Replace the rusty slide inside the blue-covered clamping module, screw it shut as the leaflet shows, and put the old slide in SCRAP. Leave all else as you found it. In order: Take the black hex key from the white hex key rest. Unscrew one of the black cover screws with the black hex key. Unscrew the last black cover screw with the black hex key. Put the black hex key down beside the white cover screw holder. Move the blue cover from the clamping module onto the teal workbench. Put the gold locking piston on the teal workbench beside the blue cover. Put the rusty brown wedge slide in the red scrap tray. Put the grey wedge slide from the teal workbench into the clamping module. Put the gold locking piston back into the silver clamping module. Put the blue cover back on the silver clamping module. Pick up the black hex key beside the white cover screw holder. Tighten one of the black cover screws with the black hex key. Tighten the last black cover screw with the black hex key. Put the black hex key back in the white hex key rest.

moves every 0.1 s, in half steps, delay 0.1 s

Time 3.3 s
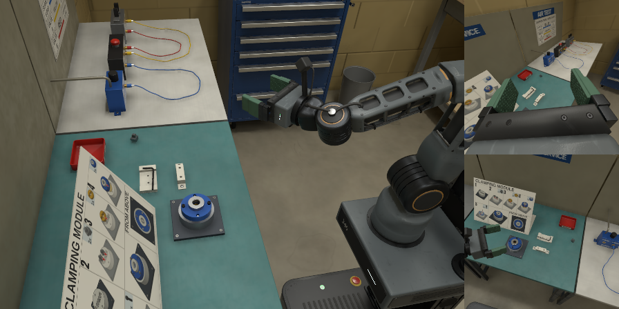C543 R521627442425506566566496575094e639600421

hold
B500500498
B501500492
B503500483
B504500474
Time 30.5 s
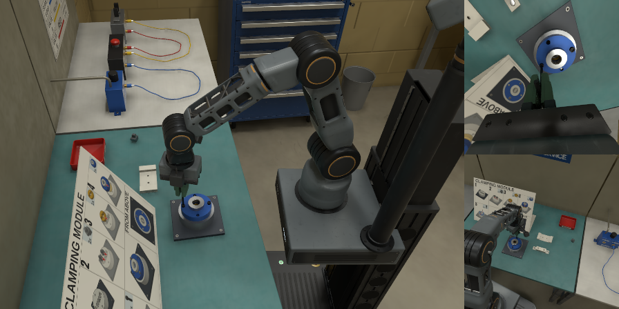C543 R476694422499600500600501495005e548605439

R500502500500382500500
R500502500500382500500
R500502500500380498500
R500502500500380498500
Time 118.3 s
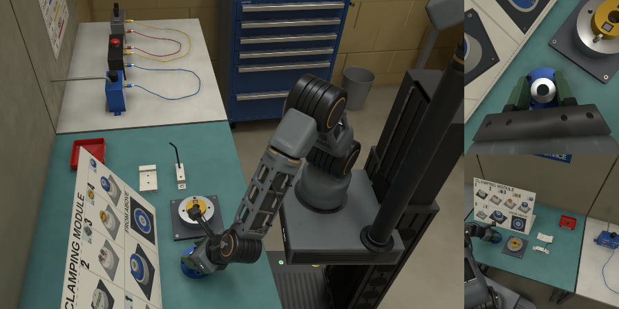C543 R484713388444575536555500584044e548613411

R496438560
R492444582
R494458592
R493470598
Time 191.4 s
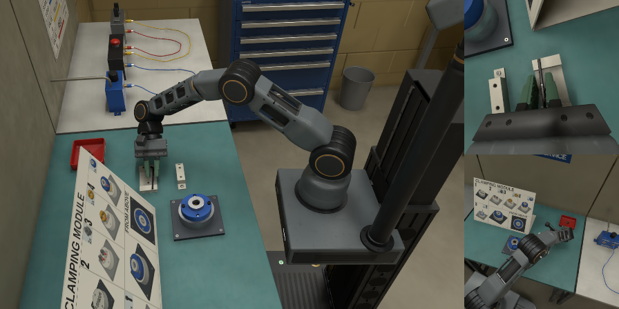C543 R449719458508571430401499488016e512640469

R500470500
R504446500500500500534
R518426497
R528416496
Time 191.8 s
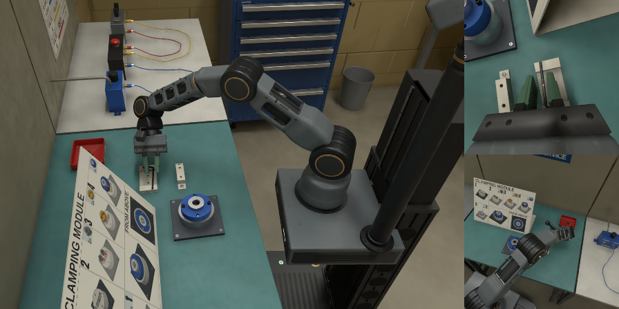C543 R449713458508571430401499488025e514636469

R534412496
R530424496
R516458497
R504486500
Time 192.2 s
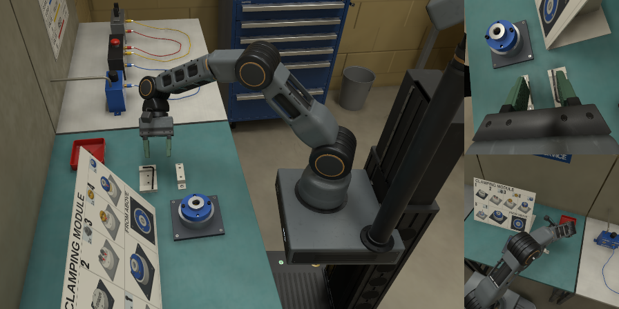C543 R456696458507571430401499488050e523624466

hold
R500500500
hold
hold
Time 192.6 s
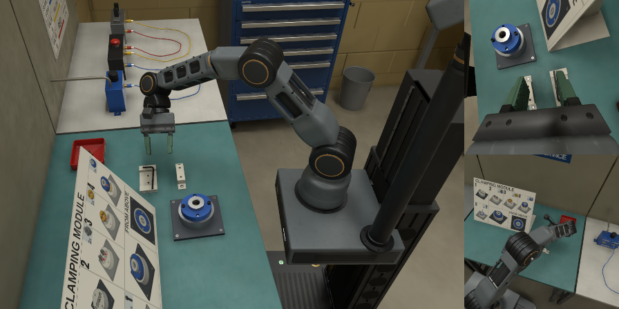C543 R456694458508571430401499488050e524623466

hold
hold
hold
hold
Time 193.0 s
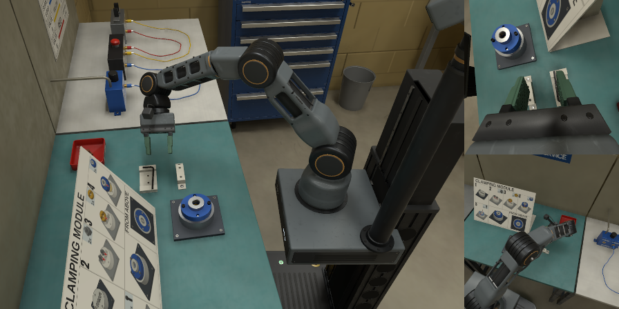C543 R456694457508571430401499488050e524623466

hold
hold
hold
hold
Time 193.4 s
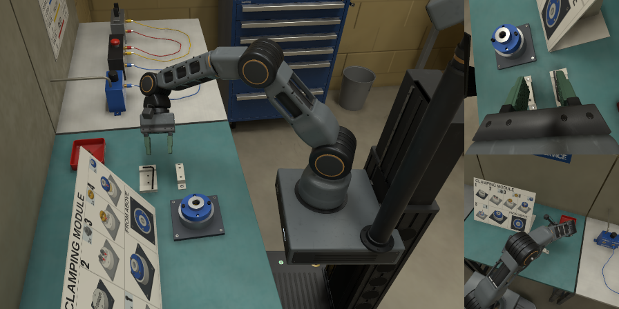C543 R456694457508571430401499488050e524623466

done
